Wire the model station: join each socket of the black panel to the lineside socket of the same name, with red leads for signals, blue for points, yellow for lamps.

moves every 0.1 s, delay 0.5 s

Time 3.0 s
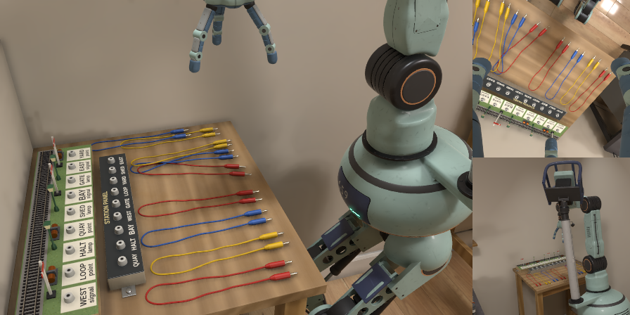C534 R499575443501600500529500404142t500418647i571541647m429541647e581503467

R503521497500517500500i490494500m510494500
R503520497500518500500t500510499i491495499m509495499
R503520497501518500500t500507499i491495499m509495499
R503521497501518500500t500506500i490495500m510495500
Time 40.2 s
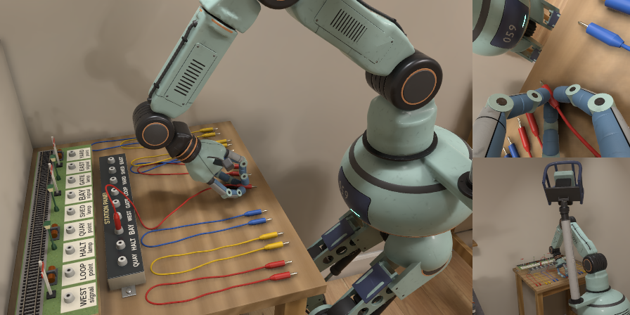C534 R505651445567571520432571479007t500490645i511505646m490505646e517541448

R505494501496500515500
R506492502496500516500
R505490502495500516500
R505488501495500517500
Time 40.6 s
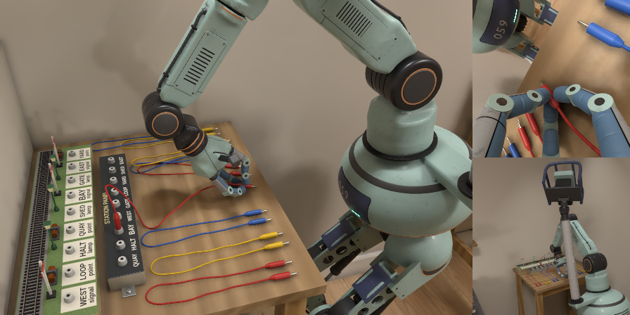C534 R506651445558579518424561477007t500490645i511505646m490505646e523535450

R504486501495500517500
R504485501495500517500
R503489501496500514500
R501494500498500507500
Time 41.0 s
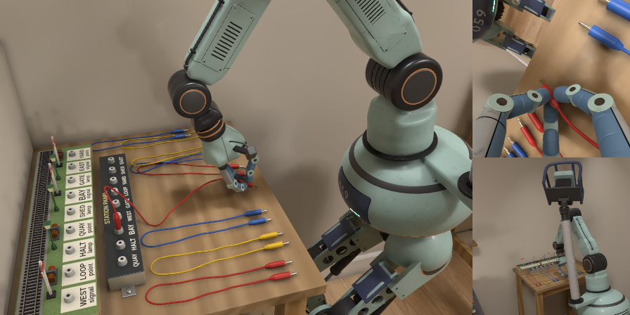C534 R507649446539591512413541474007t500490645i511505646m490505646e534523453

hold
R499500500
hold
R494497500499500501500
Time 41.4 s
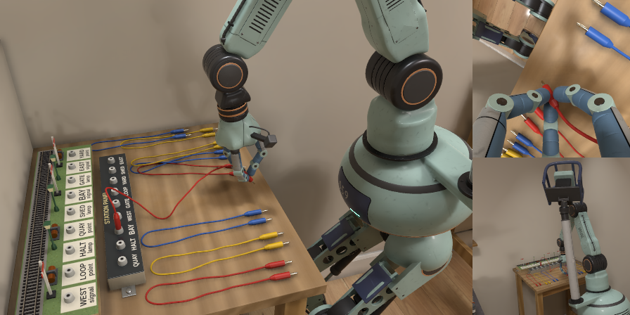C534 R508643446514599504405515471006t500490645i511505646m490505646e550513458

R481491498499500503500
R469485497498500506500t500506497i487495493m513494492
R461482496497500508500
R457479496497500508500
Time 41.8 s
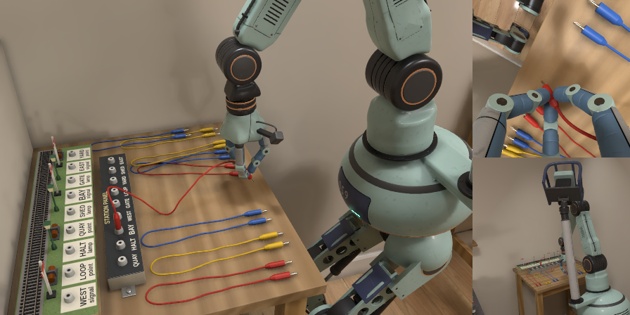C534 R508642446508600503405509471006t500490645i511505646m490505646e554511459

R456479497497500508500
R455479496497500509500
R455479496497501509500
R455479496497501509500
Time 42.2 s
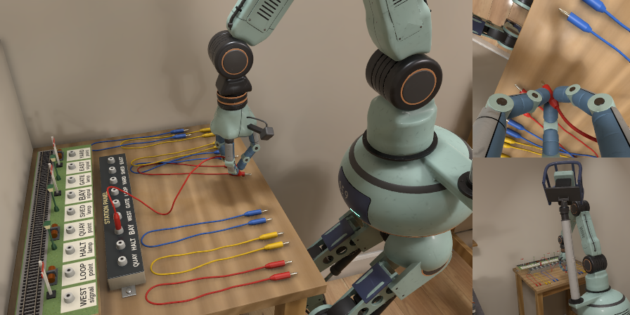C534 R501638445504600501404504471006t500490645i511505646m490505646e554511459

R455482495497500509500
R453485493497500509500
R453489492497500509500
R453492492497500509500
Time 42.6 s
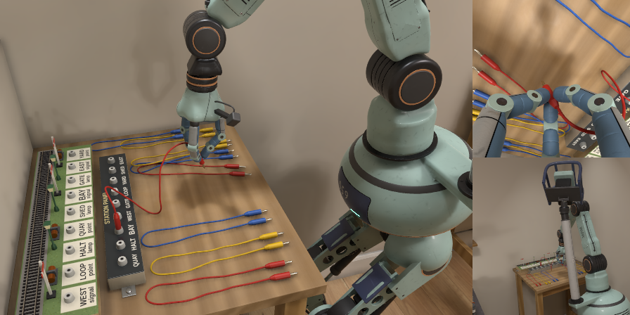C534 R481629443491600496405490471006t500490645i511505646m490505645e552512460

R453496491497500509500
R452499490497500510500
R451501489497500510500
R452504489497500508500
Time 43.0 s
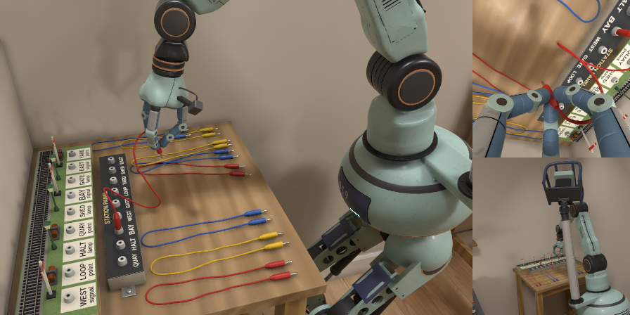C534 R460621440479597491407477473006t500490645i511505646m490505645e546515459

R454511489
R464519492
R480526495
R493526498t500508496i487494493m513494493
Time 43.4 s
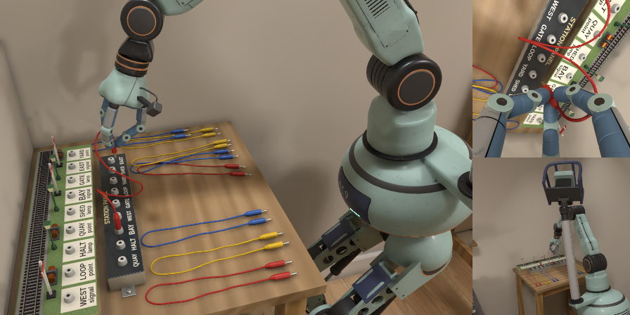C534 R439618436467593487410464474006t500490645i511505646m490505645e536521458

R499522500
R500516500
R500507500
hold
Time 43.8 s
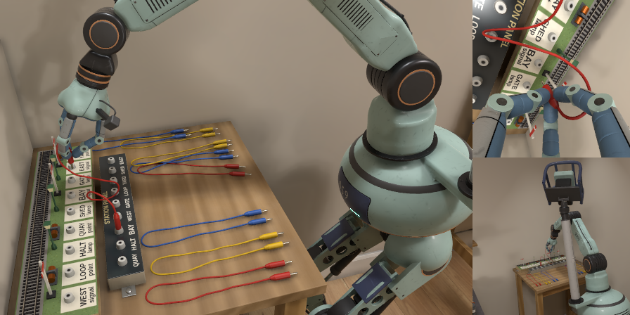C534 R419623431461591485413458475006t500490645i511505646m490505645e523533455

hold
hold
R501503498
R502506497
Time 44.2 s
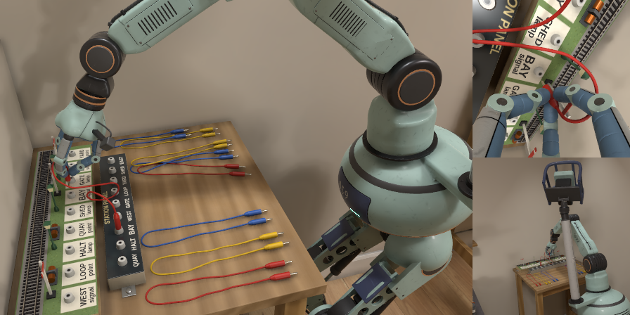C534 R417632431460590484413458475006t500490645i511505646m490505646e519538455

R501506498
R500504499
R500503500
R499502500
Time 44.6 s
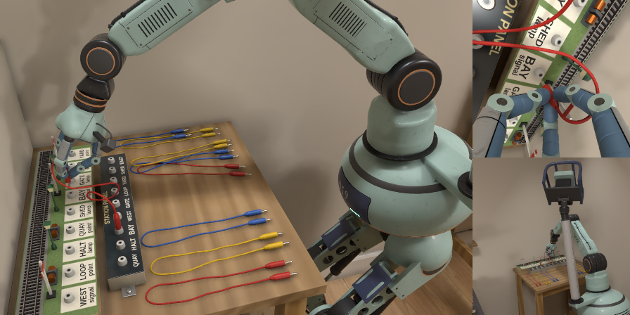C534 R417633430460590484413457475006t500490645i511505646m490505646e519538455

R499502501
R499502501
R499502500
R500502499
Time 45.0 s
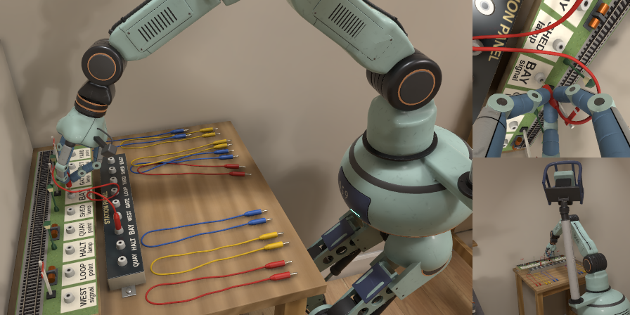C534 R418635430460590484413457475006t500490645i511505646m490505646e518538454

hold
hold
hold
R500502500
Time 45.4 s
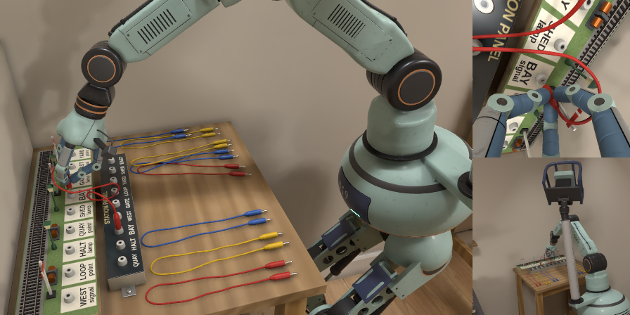C534 R417636430460590484413457475006t500490645i511505646m490505646e518539454

R500504500
R500506500
R500506500
R500505500
hold
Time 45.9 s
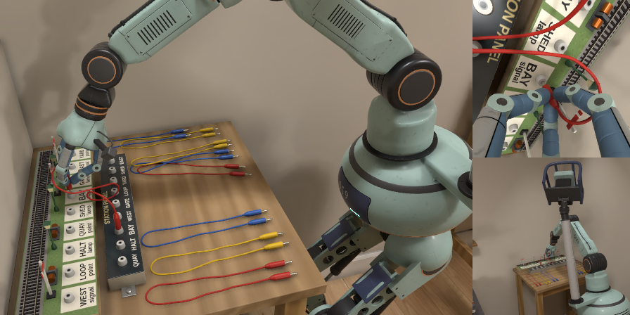C534 R417637430460590484413457475006t500490645i511505646m490505646e518539454

hold
R500501500t500505498i490495495m510495495
R500500500500500498500t500502499i497498498m503498498
R499496499503500494500t500499500i501501500m499501500
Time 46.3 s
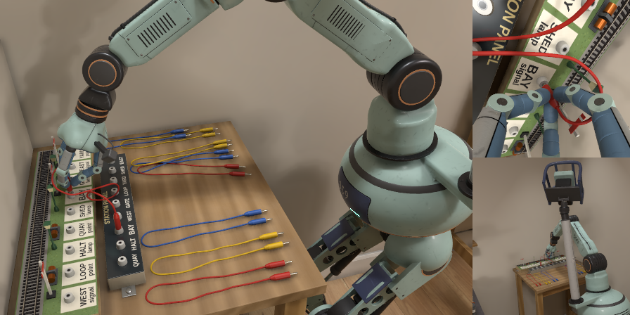C534 R417638430460590484413457475006t500490645i511505646m490505646e517540454

R498492499505500489500t500498500i502501500m498501500
R497489498506500487500
R498490499506500487500i501501500
R499494499504500492500t500498500m499501500
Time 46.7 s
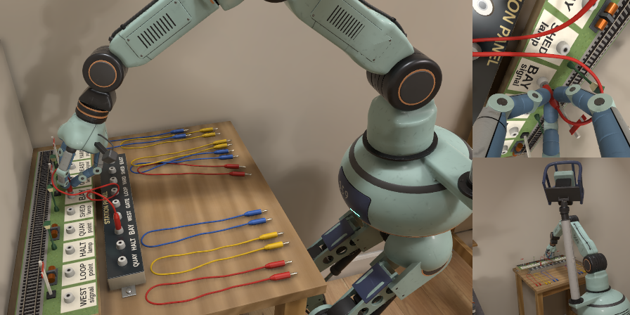C534 R417638430460590484413457475006t500490645i511505646m490505646e517540454

R500498500t500497501i501501501m498502501
Rt500497501i501501501
hold
Rt500504501i496498500m504498500
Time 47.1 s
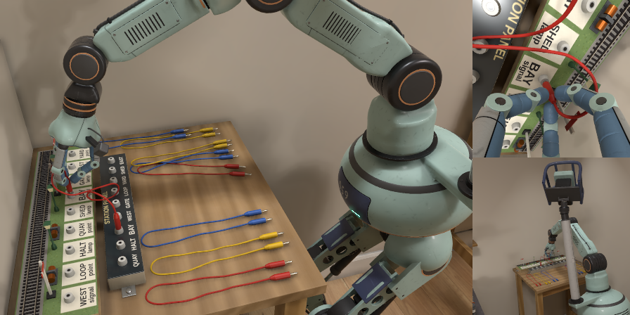C534 R417636429473596490408472473010t500488645i513506646m488506646e514545452

Ri495498500
Ri495498500m505497500
Rt500505498i493497497m507496497
Rt500515492i481489488m519489488
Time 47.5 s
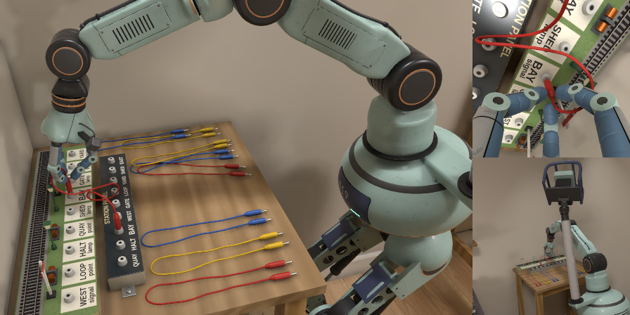C534 R417634429480598494406479472014t500485646i514507646m487507646e511549451

Rt500501500i499500500m501500500
R500500500t500499501i500501500m501500500
R500503500t500503499i495498498m506497497
R500507500t500504498i494497497
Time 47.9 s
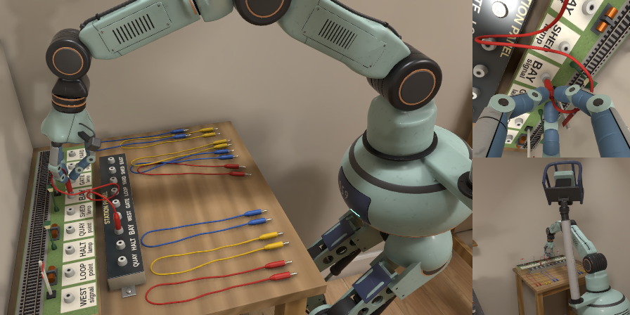C534 R417634429480598494406479472008t500488647i511506647m489506647e511549451

R500509500
R500510500
R500511500
R500512500
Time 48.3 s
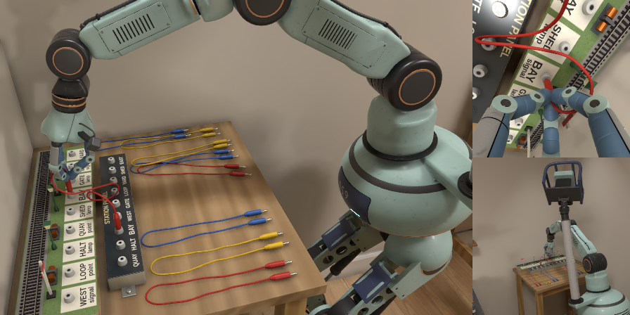C534 R417634429480598494406479472000t500492646i507503645m492504646e511549451

R500514500
R500516500
R500517500
hold
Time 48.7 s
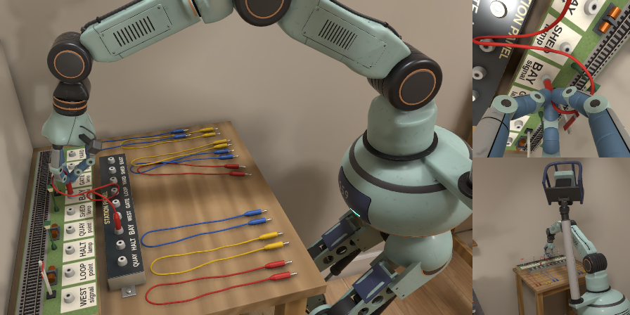C534 R417636429480598494406479472000t500492646i507504645m493504646e511550451

Rt500503499i493496497m507495497
Ri491495495m510494495
R499512499t500504499i490495495
R499507500t500501500i494497497m507496497
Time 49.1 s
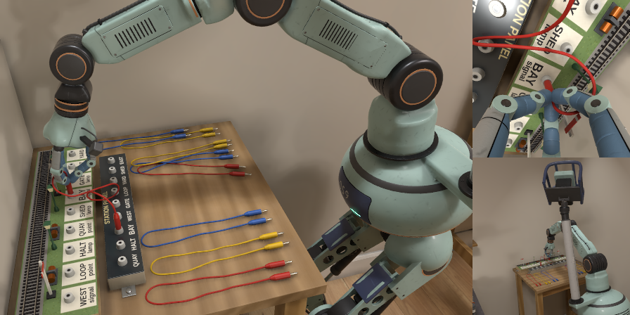C534 R417636429479597493407478472000t500493645i507504645m492505645e511550451

R500500500t500495501i500500499m500499499
R499494500t500491502i504503500m496502500
R499489499t500491502i504503501m495502501
R500490499i504503501m496503501
R500495500
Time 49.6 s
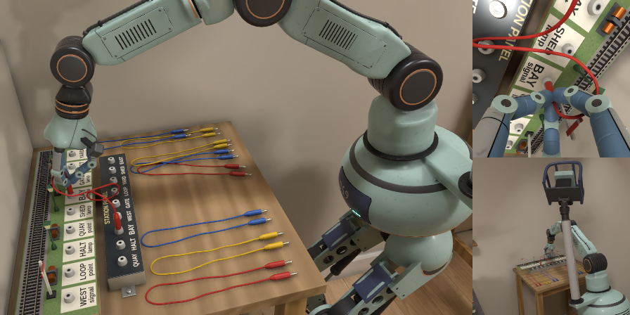C534 R417637430479598493407478472001t500494644i509505646m491506646e511550451

Rm499501500
hold
Rt500489500i501501500m499501500
Rt500482500
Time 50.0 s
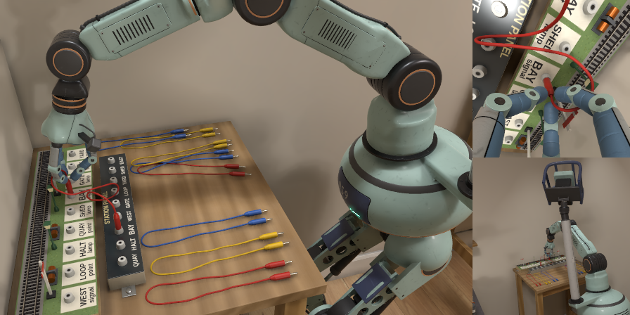C534 R417634429480598494406479472010t500486646i511507646m489506646e511549451

hold
Ri501500500m499500500
hold
hold
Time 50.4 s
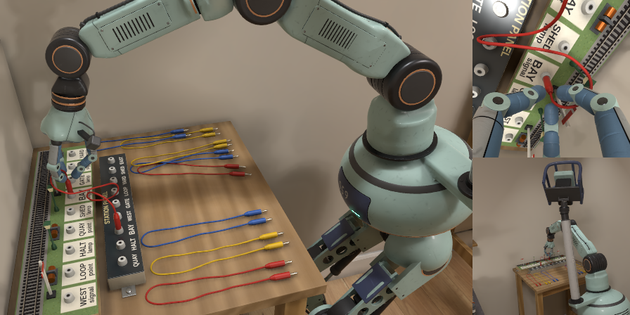C534 R417633429480598494406479472016t500484647i514508647m486508647e511549452

hold
hold
hold
hold
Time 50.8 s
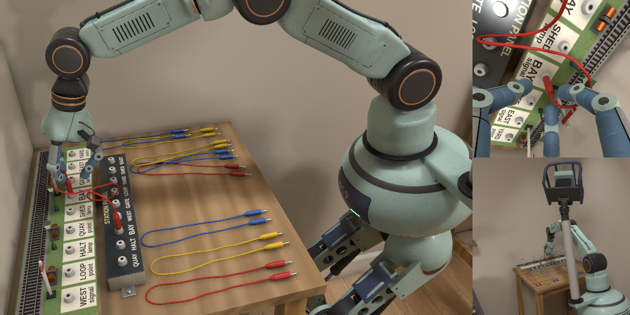C534 R417633429480598494406479472029t500467647i514509647m486509647e511549452

R503486499
R508474497
R525477495501500499500
R542487494501500498500
R549494493501499497500
R551498493501499496500
R551501493501500495500
R551502493501500495500
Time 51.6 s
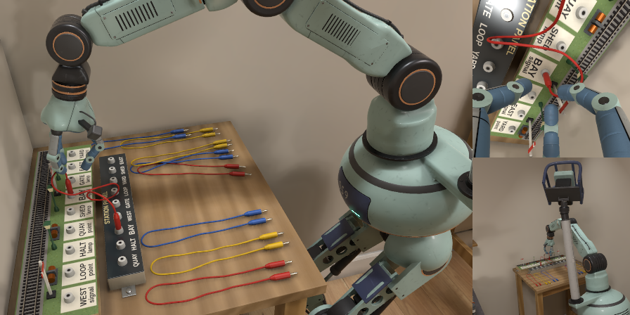C534 R420626429480598494406479472029t500466647i515508647m485509647e514545452

R551504493501499495500
R550506492501499495500
R550509492501499495500
R549512493502499495500
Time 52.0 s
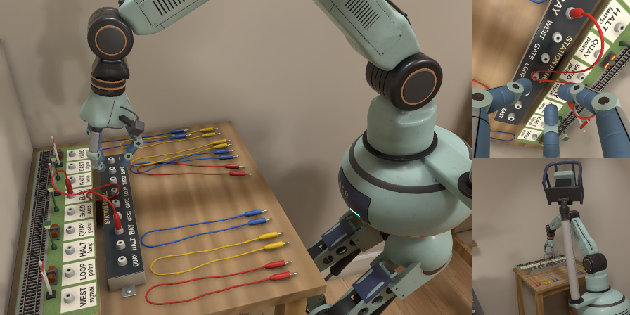C534 R439624426483598495406482471029t500466647i515508647m485509647e527530451

R549514493502500495500
R548514492501500495500
R548515493501499495500
R549516493501499495500
